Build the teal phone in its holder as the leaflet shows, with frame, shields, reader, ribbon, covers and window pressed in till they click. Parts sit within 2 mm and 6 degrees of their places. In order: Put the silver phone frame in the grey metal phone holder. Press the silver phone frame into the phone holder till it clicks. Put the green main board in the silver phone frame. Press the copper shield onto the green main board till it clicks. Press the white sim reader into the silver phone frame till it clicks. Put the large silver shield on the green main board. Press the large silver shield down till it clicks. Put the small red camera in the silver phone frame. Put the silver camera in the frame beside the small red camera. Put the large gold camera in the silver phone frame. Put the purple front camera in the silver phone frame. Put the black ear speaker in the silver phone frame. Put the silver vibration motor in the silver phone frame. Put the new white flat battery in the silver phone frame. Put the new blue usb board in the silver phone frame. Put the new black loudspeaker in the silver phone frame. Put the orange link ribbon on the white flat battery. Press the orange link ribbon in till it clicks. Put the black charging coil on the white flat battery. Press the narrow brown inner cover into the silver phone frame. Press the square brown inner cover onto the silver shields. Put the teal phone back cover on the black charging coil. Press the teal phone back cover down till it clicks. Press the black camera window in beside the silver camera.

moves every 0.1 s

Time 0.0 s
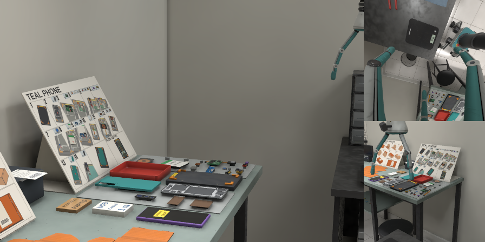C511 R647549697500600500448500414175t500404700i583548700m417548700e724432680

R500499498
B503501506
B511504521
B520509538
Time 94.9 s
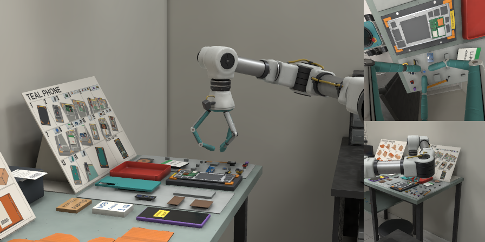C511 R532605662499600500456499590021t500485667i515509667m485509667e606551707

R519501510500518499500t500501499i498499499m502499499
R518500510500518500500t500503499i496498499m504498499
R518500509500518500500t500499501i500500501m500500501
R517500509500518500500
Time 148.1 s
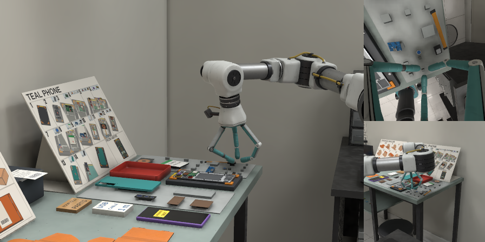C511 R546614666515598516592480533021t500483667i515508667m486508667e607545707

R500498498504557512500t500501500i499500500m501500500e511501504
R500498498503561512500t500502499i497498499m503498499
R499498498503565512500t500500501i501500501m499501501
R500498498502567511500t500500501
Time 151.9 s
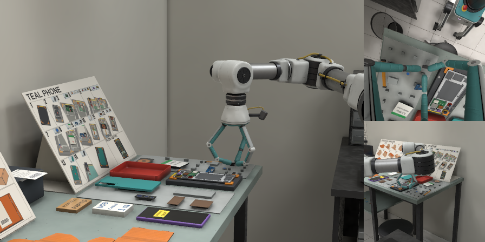C511 R542615657500600500453500412018t500484667i513508667m487508667e614545709

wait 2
R500498499t500497500i503502500m497501500
R500497499t500491500i508504500m492504500
R500495498498503502500t500490500i509505500m491505500
R499494497495506504500
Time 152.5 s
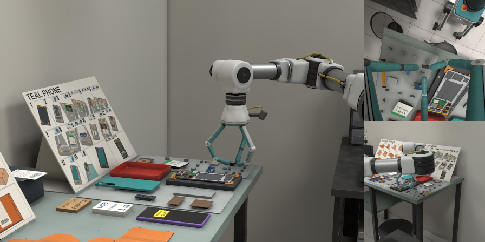C511 R542615657500600500452500412034t500476667i520511667m480511667e614545709

R498494495491510507500
R498495494487514509500
R497495493485516509500
R497496494486515508500
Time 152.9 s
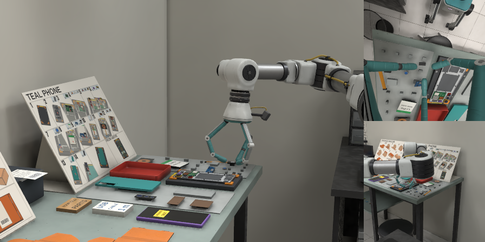C511 R541613655490599489442485420040t500474667i523513667m477513667e622548711

R498499496490511506500
R499501497494506504500
hold
R500501498
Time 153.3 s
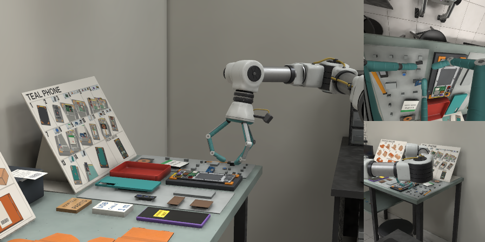C511 R539613654483597481435475428040t500474667i523513667m477513667e628550712

hold
hold
hold
R501499499501497500500
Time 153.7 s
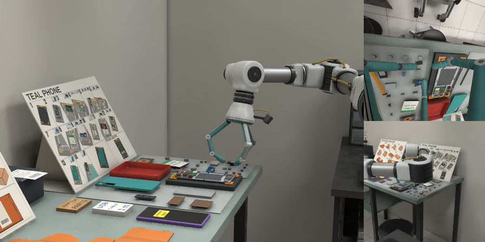C511 R539614654483597481435474428040t500474667i523513667m477513667e628550712

R501499499502494501500
R501499499503488502500
R501498499505482503500
R501498499507475504500
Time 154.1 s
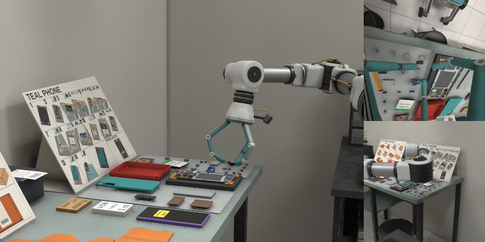C511 R539614654483597482447476418040t500474667i523513667m477513667e628550712

R501498500510469505500
R501498500512462505500e494495499
R501498500513457505500
R501497500514452504500
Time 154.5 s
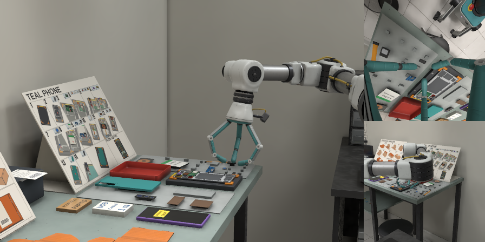C511 R540613655485598488487486402040t500474667i523513667m477513667e625549711

R501498500515447504500
R501497501516443503500
R501497501516440502500
R501497501517437500500e487494497
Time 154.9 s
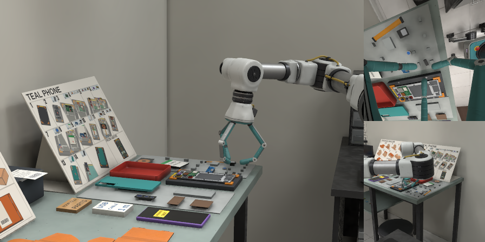C511 R540613656487599497549504413040t500474667i523513667m477513667e621548711

R501498501517435499500
R501497501517433497500
R501498501517432496500
R501498501516432494500e486493495
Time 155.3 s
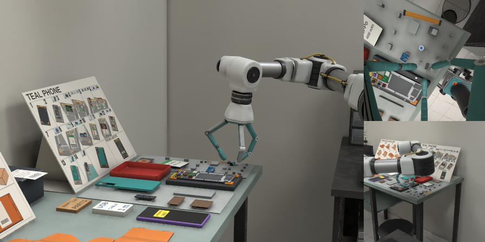C511 R540613657489599505592512462040t500474667i523513667m477513667e616546710

R501498500516433492500
R501497500515434490500
R501497500515435489500
R501498501514437488500
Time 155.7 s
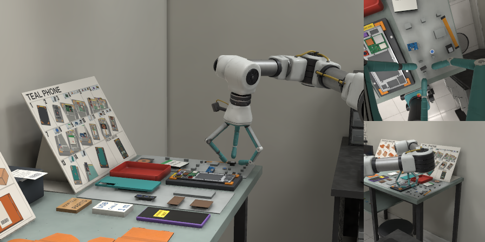C511 R541612658492598517590499544040t500474667i523513667m477513667e610543708

R502498501513440487500e488495495
R502498501512444486500
R501498501511448486500
R501498500510452487500
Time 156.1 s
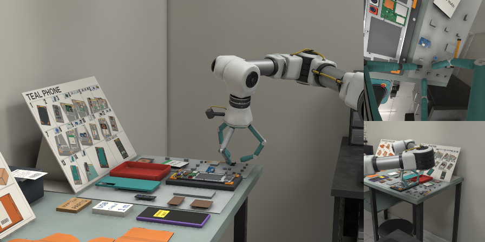C511 R541612660495597525545480587040t500474667i523513667m477513667e606542706

R501498500509457487500e492494496
R501498500508463488500
R501498500507469490500
R501499500505476492500
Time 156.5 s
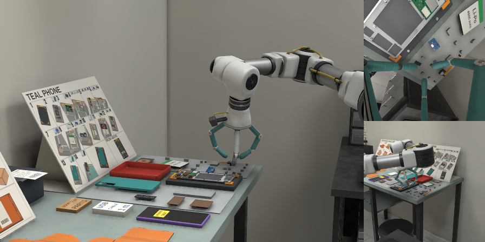C511 R541612660496595531503469595040t500474667i523513667m477513667e602540705

R501500499503482494500
R501501499502489496500
R500502499
R500503499
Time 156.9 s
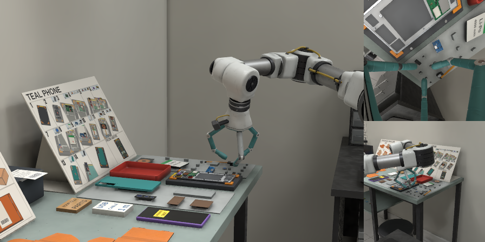C511 R541612661496595532490467594040t500474667i523513667m477513667e601540704

hold
hold
hold
hold
R502500499497509500500
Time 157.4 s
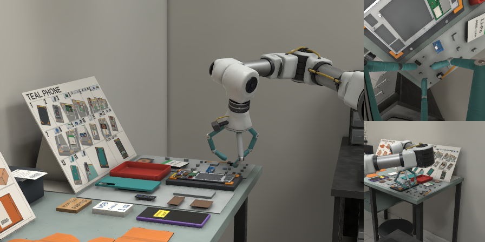C511 R541613661496595532490468594040t500474667i523513667m477513667e601540704

R502502499495518500500
R503505500494521500500
R502509500495518500500
R502511500497512500500
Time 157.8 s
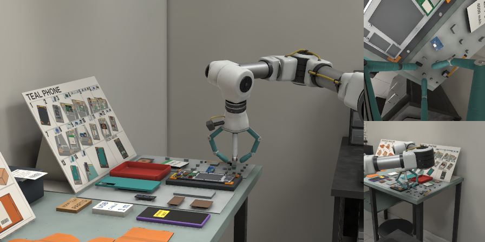C511 R542615660502596527510473596040t500474667i523513667m477513667e602542705

R501512499
R501511499
R501509499
R501505500
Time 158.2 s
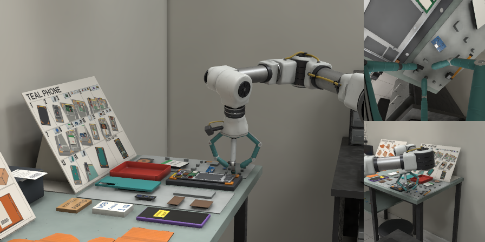C511 R542619661504597526513474596040t500474667i523513667m477513667e602544705

R501502502
R501500506
R502499509
R502499511
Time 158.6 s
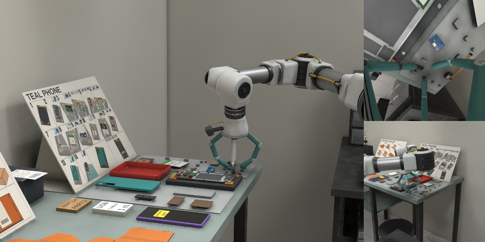C511 R543620663504597526513474596040t500474667i523513667m477513667e603544706

R502498512
R501498513e513498505
R501498512
R501499509
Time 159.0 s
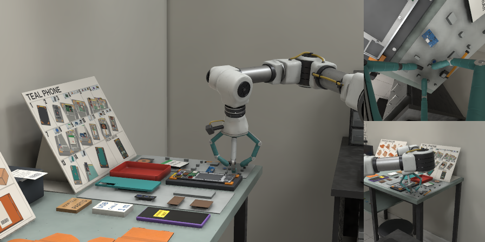C511 R543620667503597526513474596040t500474667i523513667m477513667e607544707

R501499506
R501498503
R501496500
R501493498
